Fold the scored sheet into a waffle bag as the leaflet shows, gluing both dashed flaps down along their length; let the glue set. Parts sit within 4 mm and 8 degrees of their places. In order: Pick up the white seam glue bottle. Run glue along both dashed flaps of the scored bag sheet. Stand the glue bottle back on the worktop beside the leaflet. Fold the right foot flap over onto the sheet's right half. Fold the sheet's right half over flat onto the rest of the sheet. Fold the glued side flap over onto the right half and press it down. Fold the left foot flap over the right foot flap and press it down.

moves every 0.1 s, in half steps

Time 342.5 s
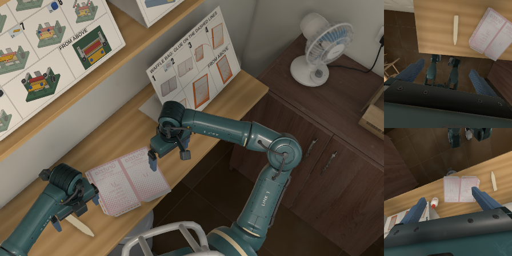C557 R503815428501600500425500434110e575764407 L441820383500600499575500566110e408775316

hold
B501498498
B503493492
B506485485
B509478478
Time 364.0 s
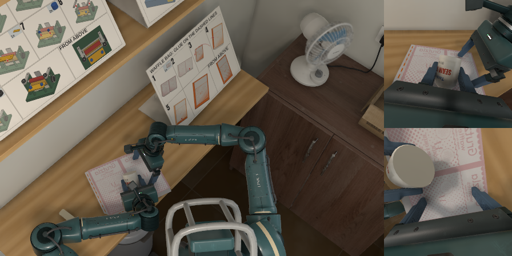C557 R482886453477597487452501588110e567820448 L473875439469547583594500535046e417843374

L502508499
hold
hold
L496502498
L491500495
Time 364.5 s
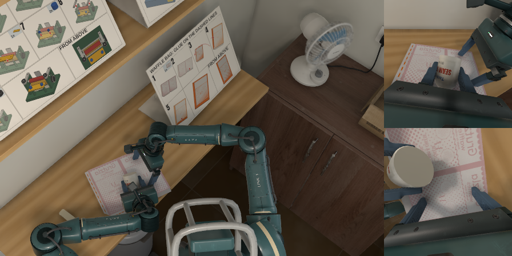C557 R482886453477596487452501588110e567820448 L473876439469547583594500535046e417843373

L482500491
L476500489
L473500489
L473500489
L473500489
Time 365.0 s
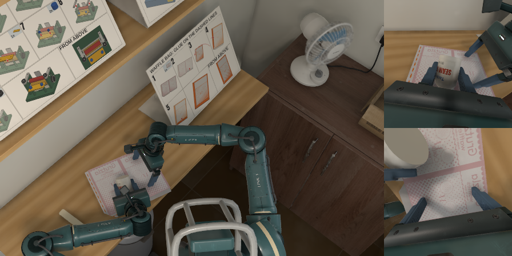C557 R482886453477596487452501588110e567820448 L466875435469547583594500535046e412844367

L474502487
L474502487e482494471
L474502487
L474500487
L474502487
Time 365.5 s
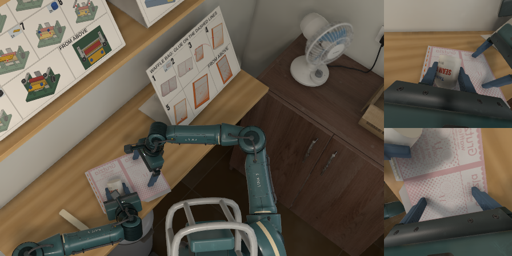C557 R482886453477596487452501588110e567819448 L459875431469547583594500535046e407843359

L473502489
L473500489
L474498490
L474494493
L472490500
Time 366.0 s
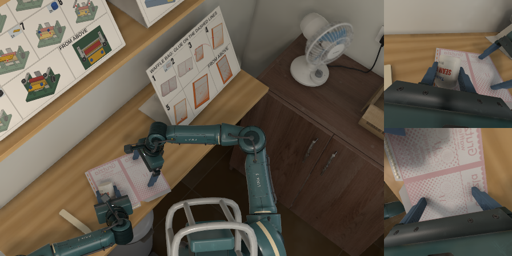C557 R482886453477596487452501588110e567819448 L452875429469547583594500535046e403843350

L471486508
L470492517
L472502520e493494482
L481510515
L489514509
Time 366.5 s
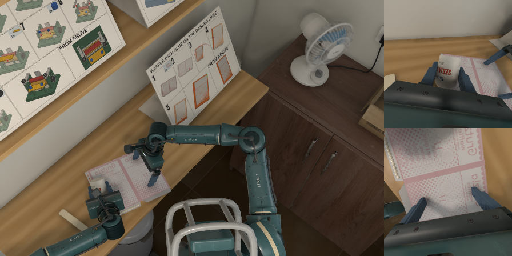C557 R482886453477596487452501588110e567820448 L446874432469547583594500535046e401842344

L490512513
L489506522
L487502526
L487502526
L484502525
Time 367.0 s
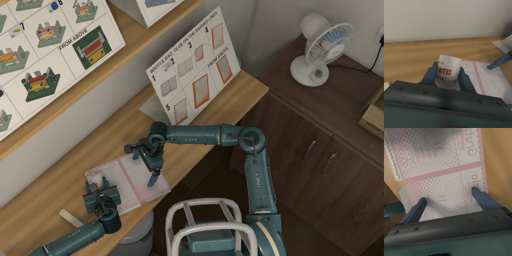C557 R482886453477596487452501588110e567820448 L443875438469547583594500535046e401844345

L484502528
L484502528
L484502528
L484502528e503492507
Re498504501 L484500528e503494510
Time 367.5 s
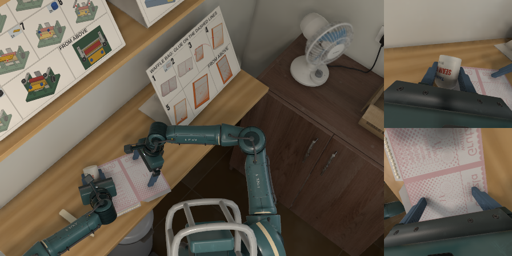C557 R482886453477596487452501588110e567820448 L439876445469547583594500535046e402843347

L484500528e503502510
Re497502503 L484500528e503500510
L484502528e505496509
L484502528
L484500528
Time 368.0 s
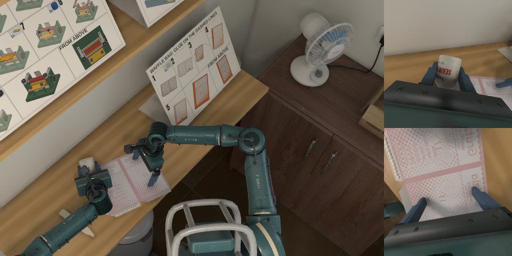C557 R482886453477597487452501588110e567820448 L435876453469547583594500535046e403843350

L484500528
L485502530
L484500528
L484500525
L486500524
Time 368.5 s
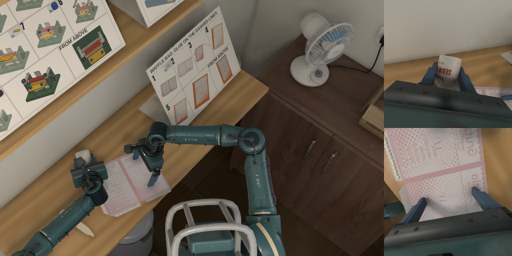C557 R482886453477597487452501588110e567820448 L431876460469547583594500535046e404843353

L486502527
L485502530
L484500528
L487498526e507494515
L489488519e505486509
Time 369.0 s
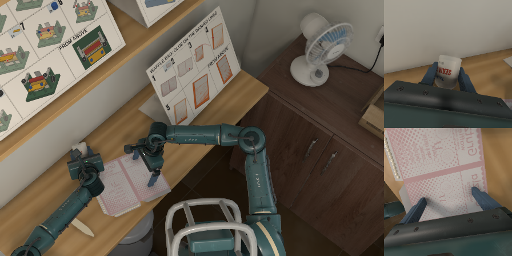C557 R482886453477597487452501588110e567820448 L427875467469547583594500535046e406843357

L493476511
L498474504
L500476503
L498486501
hold
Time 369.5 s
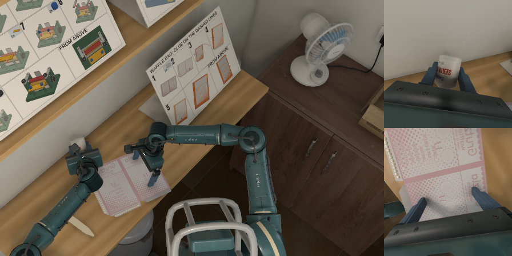C557 R482886453477596487452501588110e567819448 L426869468469547583594500535046e406840357

hold
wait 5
R500510500 L503500500499504506500
R502502499 L507498497497510515500
R504486499 L514492489494520531500
R510468497 L521486481489530544500
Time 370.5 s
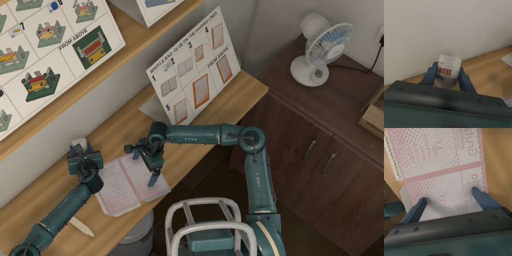C557 R482885453478597486452501587110e567819448 L428869467470545584595513527046e406839356

R527450492 L527482476488536556500e496466483
R544440488 L530482476486540562500e498460481
R566438483 L531482475486542562500e499462480
R585440478 L530484473485542561500e501462479
R600438474 L530482473486542562500e502456478
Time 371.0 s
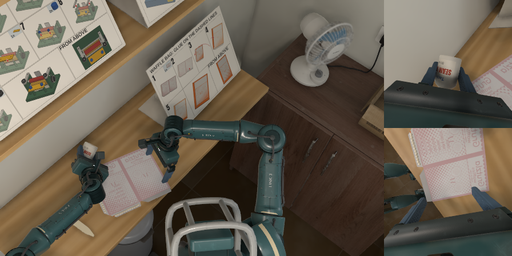C557 R496870449478597487452501588110e583812445 L436864460479541589576564489046e405829350

R610436471 L531482475487542564500e505454478
R610442468498500501500 L531482475487542564500
R607450468497500503500 L532484477486542565500
R608458465495500504500 L540488486487540564500
R609464464495500507500e605534454 L548494500490540564500
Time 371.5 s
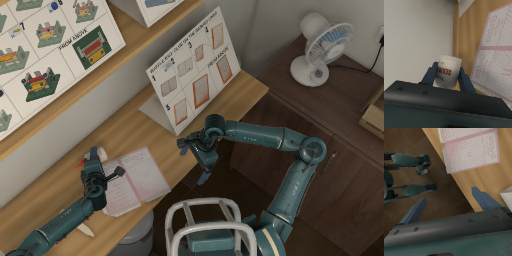C557 R525855440475596486452500588110e613814436 L445860454490542590516590460046e407817345

R597472468495500507500 L562502520496540565500
R581480470497500505500 L573508536501538566500e546464560
R558486479497500503500 L575514545503536564500
R537490488 L576514547503536562500
R516496495 L577514548503538562500
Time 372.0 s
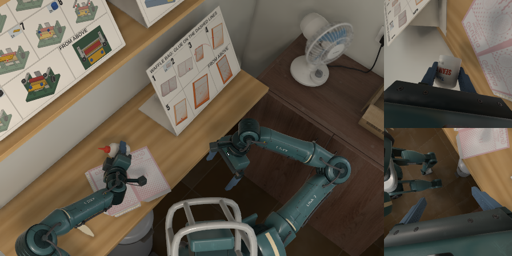C557 R544849434470594484452500588110e630824427 L464862463499539592449579466046e420808361

L581516550502538563500
L584516550503538564500e586472562
L584516550504540566500e595476557
L581516550504540566500e597482550
L580518549503538562500e599488546
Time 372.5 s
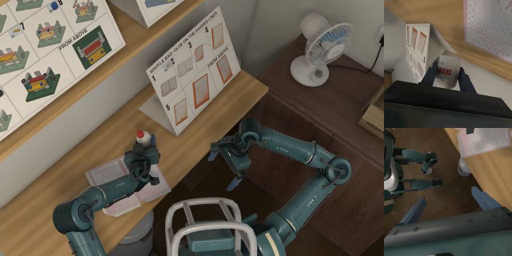C557 R545849434471594483452501588110e630824427 L487867477511538592406533497046e444802377

L573524544504532553500e585502542
L559534535503524542500e554524539
L540546524502514524500e516546536
L525548516500506510500e489556532
L515542509e483550524
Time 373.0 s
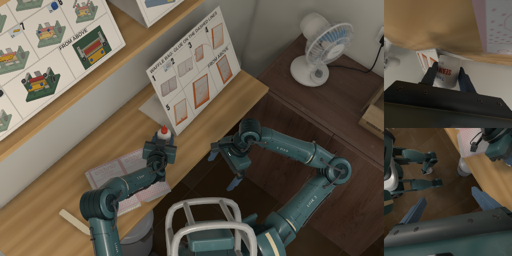C557 R545849434471594483452501588110e630824427 L501877485516541590401500517046e456809387

L507530505e487538516
L503518500e488524507
L500510500e488518504
hold
R500500500
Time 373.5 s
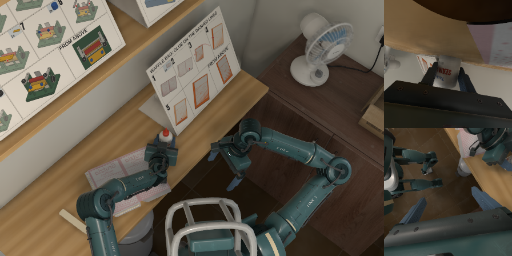C557 R545849433471594483452501588110e630824427 L502881486516540590401500517046e453815389

hold
hold
L500500500500500500500
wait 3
L500500500500500500524
hold
hold
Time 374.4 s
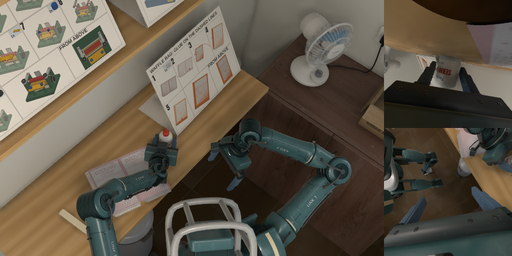C557 R545849433471594483452501588110e630824427 L502881486516540590401500517061e453815389

hold
hold
hold
R500500500500500500460
R500500500500500500460
R500500500500500500460
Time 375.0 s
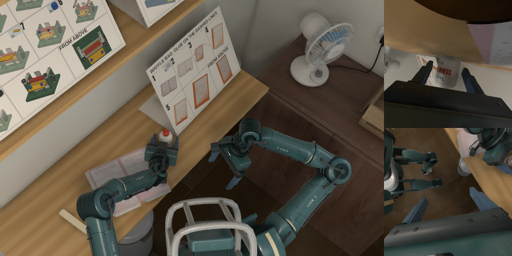C557 R545849433471594483452501588097e630824427 L502881486516540590401500517070e453815389

R500500500500500500460
R500500500500500500460
R500500500500500500460
R500500500500500500460
R500500500500500500460
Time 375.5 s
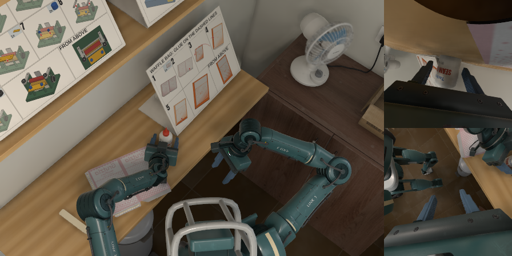C557 R545849433471594483452501588056e630824427 L502881486516540590401500517070e453815389

hold
hold
hold
hold
L500502500
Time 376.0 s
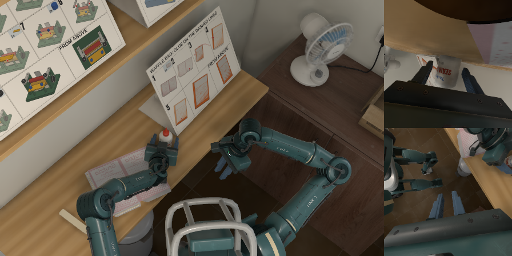C557 R545849433471594483452501588021e630824427 L502881486516540590401500517070e453815389

L500504500
L499502496
L497494484
L496482473
R497502500 L493474459
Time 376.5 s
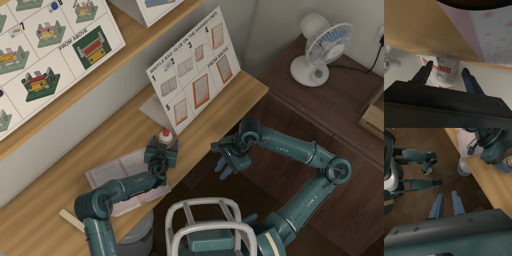C557 R545849434471594483452501588021e630824427 L502880482516540590401500517070e451813388

R490506498500500503500 L487470446498506501539
R472514494501500504500 L476466435498514507500
R454524494502500506500 L462466428496524514500
R437534492503500507500 L450472422492538519500
R423542490502498509500 L439478418490548526500
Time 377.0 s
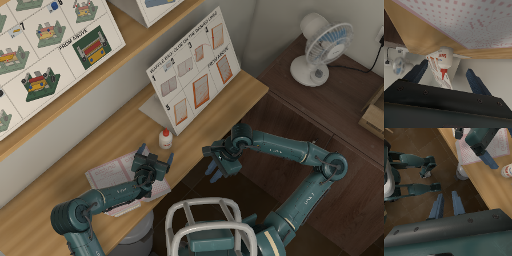C557 R536855432466593484452497588021e626822430 L493871465528545585407492535097e437801373

R412546489503498510500e453476530 L435482416490554529500
R409550489504500512500e444474529 L434482417490556529500
R406550488503500513500e437478533 L435484419489554527500
R405550487503500513500e428482535 L434488425487550526500
R406550488503500513500e423486531 L431498437485544523500
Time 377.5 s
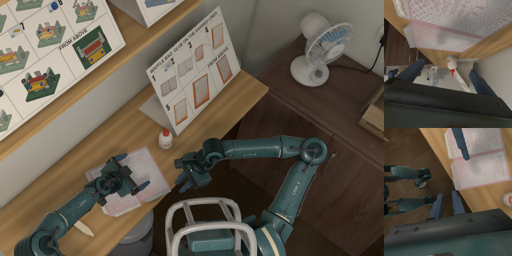C557 R511868429458590486452490587021e609816439 L476866443550562561438477575109e422796348

R409550489503498513500 L427512451480534516500e467524465
R416546491504498512500 L419532470473520508500e458544490
R430538492503500510500 L418546487470508504500e462554510
R452526495 L428550496472502500500e469554519
R473514498501500504500 L442542501477500500500e477550519
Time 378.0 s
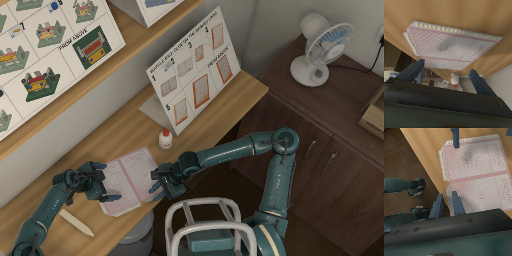C557 R492879426450586488452485586021e590814445 L457873436555575537453490588109e413807346

L457530501483500501500e483540514
L474518500490498500500e489526509
R500500500 L490508500
R500500500
L500500500500500500500
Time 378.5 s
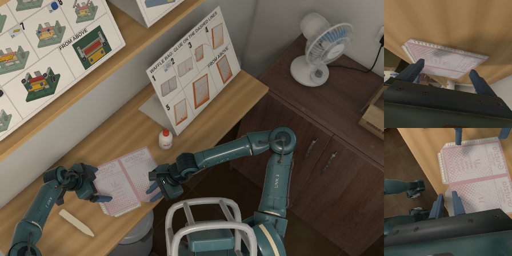C557 R489880426449585488452483586021e589814446 L449879436554579529453500588109e410813348

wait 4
L501498502
hold
hold
hold
R502504499 L502508499
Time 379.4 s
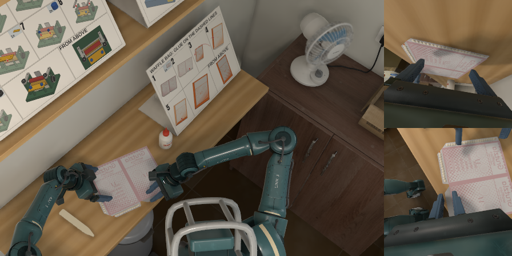C557 R489880426449585488452483586021e589814446 L450879436554579529453500588109e410813348

R500510497 L502516499499500498500e494516502
R501516494 L500526500e488528504
R501520494500502500500 L498530501e487532503
R502520496 L500530500498500501500e488532504
R500518497 L499528498
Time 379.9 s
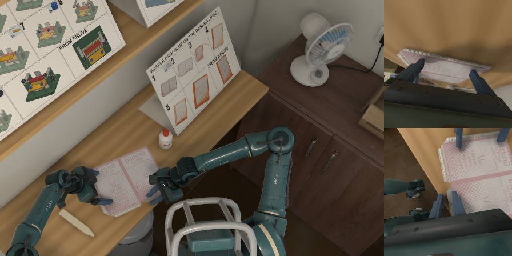C557 R490884425449585489453483587021e588815446 L450886436555579528453501588109e408820349

R500510500 L500518500
R500508500 L499522498
hold
hold
R499504508
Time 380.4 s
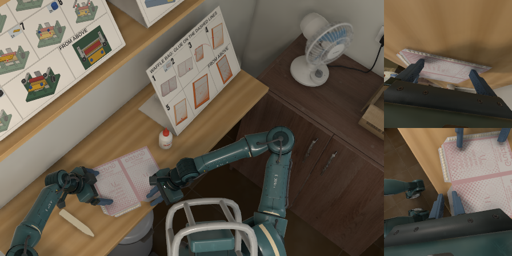C557 R490885425449585489453483587021e588815446 L450886436556578529453501588109e407821349

R498500514
R497500515
R496498511
R495496509
R493494508
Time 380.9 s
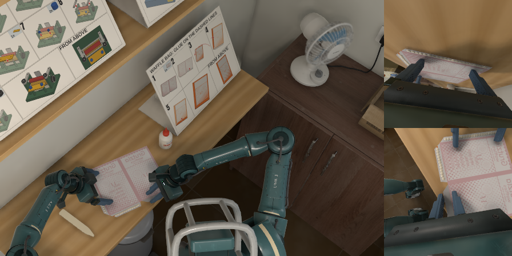C557 R489884427449585489453483587021e588816447 L450886436556578529453501588109e407821349

hold
R497498505500500500479
hold
hold
hold
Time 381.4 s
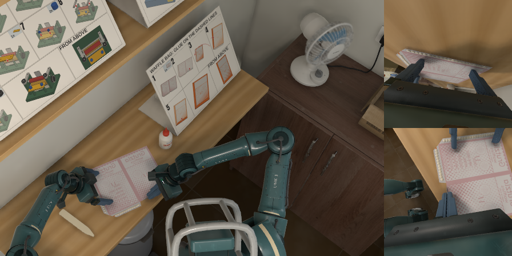C557 R489883428449585489453483587000e588816447 L450886436556578529453501588109e407821349

hold
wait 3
R498502501500500497500
R497500500504500489500
R496498498509500480500
R494496499513500469500
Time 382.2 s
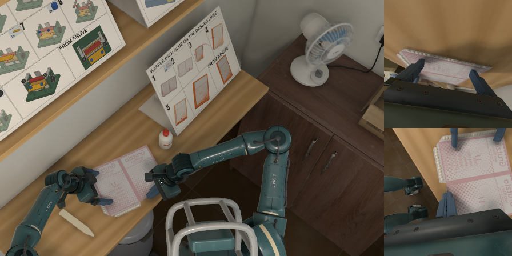C557 R489883428453588491452483586000e584813446 L450886436556578529453501588109e407821349

R493496498518500462500
R492496496520500458500
R492496496520500458500
R489498496523500458500
R489498496525500457500e400468449
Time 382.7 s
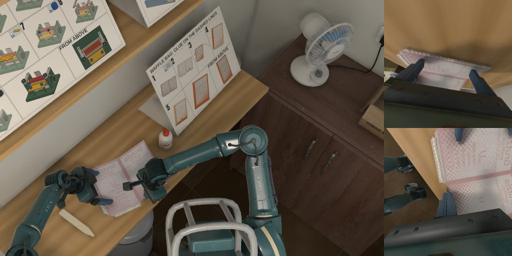C557 R487880427491599510446486583000e561802438 L450886436556578529453501588109e407821349

R488500494523500456500
R488502494522500457500
R492502496518500465500
R495504497512500477500
R497506500506500488500
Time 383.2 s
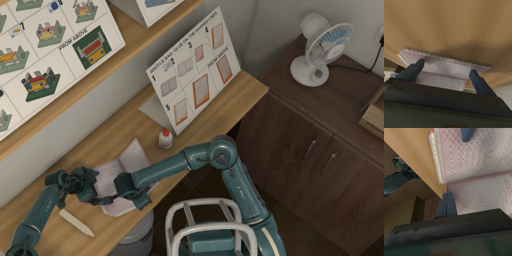C557 R484878426524593529442490581000e539799425 L450886436556578529453501588109e407821349

hold
hold
R503510503491504508500
R507510505481508518500
R508512507472512525500
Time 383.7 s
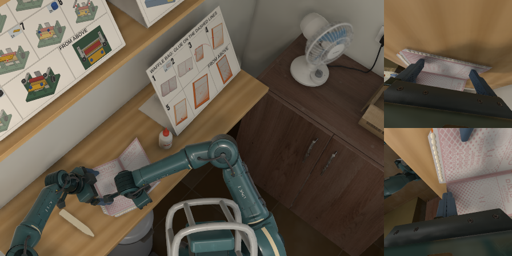C557 R485878426520595523444492583000e542800428 L450886436556578529453501588109e407821349

R509514508466514528500
R509516508463512530500
R508516509463510530500e578536553
R506518508460510530500e577546548
R506518508455510531500e579560547
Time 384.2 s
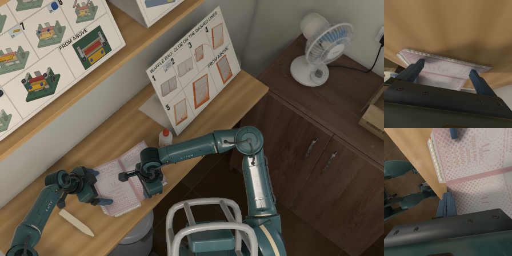C557 R487880428492599488454507589000e564808443 L450886436556578529453501588109e407821349

R505520506455506531500
R505520506459504528500
R502518506466502525500
R501514504477502516514
R500510503488500507500
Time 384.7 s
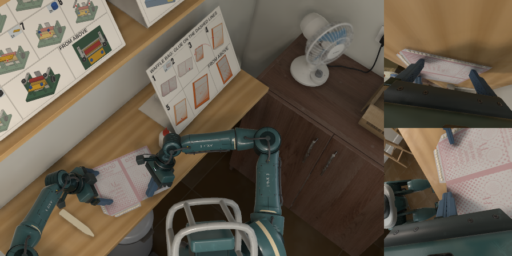C557 R488883429467584457454525585000e580825451 L450886436555578529453501588109e407821349

R498508501
hold
hold
hold
hold
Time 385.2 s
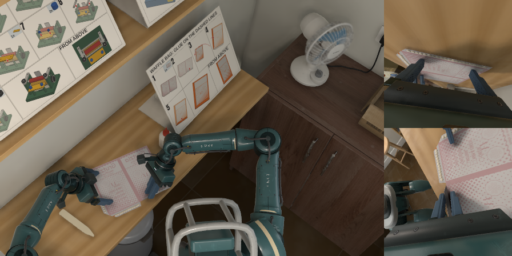C557 R488884429467583456453526585014e580826451 L450886436556578529453501588109e407821349

R495502504
R491502508
R486502508508500504500
R483502508516500510500
R484502505525500516500
